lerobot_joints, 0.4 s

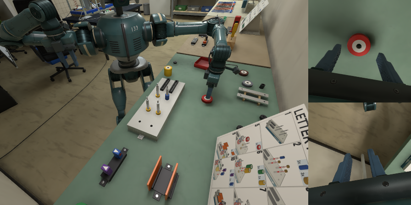R joints 131 69 -93 127 -55 108 -116, 288 -265 242, 0 1 -100, 1 100 1, 33. L joints 102 66 -103 96 -86 87 80, 464 375 64, 1 0 -100, 77 -64 1, 74. Torso joints 286. Base. Camera 942 -17 542, -70 14 -70, 23 97 -5
{"right_j1.pos": 131.0, "right_j2.pos": 69.0, "right_j3.pos": -93.0, "right_j4.pos": 127.2, "right_j5.pos": -55.3, "right_j6.pos": 107.8, "right_j7.pos": -116.0, "right_grip.pos": 30, "left_j1.pos": 101.5, "left_j2.pos": 66.2, "left_j3.pos": -102.9, "left_j4.pos": 96.3, "left_j5.pos": -86.0, "left_j6.pos": 86.8, "left_j7.pos": 79.9, "left_grip.pos": 67, "t1.pos": 285.8, "forward.pos": 0.0, "left.pos": 0.0, "turn_left.pos": 0.0}

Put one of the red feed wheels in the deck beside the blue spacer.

{"right_j1.pos": 131.0, "right_j2.pos": 68.9, "right_j3.pos": -93.0, "right_j4.pos": 127.2, "right_j5.pos": -55.3, "right_j6.pos": 107.8, "right_j7.pos": -116.0, "right_grip.pos": 30, "left_j1.pos": 99.9, "left_j2.pos": 66.3, "left_j3.pos": -103.4, "left_j4.pos": 96.7, "left_j5.pos": -87.0, "left_j6.pos": 84.9, "left_j7.pos": 80.3, "left_grip.pos": 67, "t1.pos": 285.8, "forward.pos": 0.0, "left.pos": -0.2, "turn_left.pos": 0.0}
